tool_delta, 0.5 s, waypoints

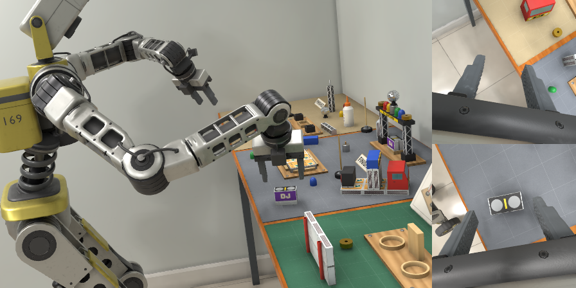R 94 463 1224, 6 89 45, 99 0 -15, 74. L -82 368 1714, 35 82 45, 79 0 -62, 50. Base. Camera 542, -4 29 96, 99 14 0

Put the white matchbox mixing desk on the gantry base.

R492501550499500502500 L500500500500500500500
